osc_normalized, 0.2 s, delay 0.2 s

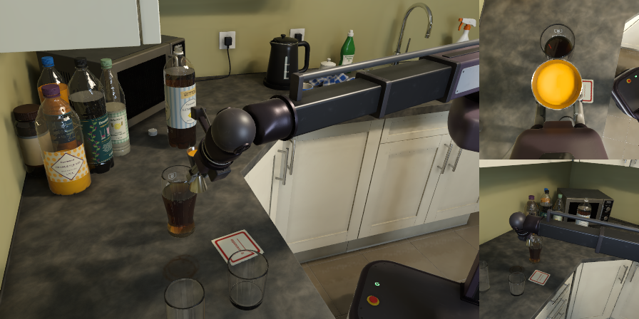R 605 719 211, 55 -31 -78, -51 -86 -1, 23. Camera 237 1314 648, 37 -79 -50, -90 -44 3

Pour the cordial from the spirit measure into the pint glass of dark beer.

[0.079, -0.053, -0.008, -0.005, 0.019, -0.001, 1.00]
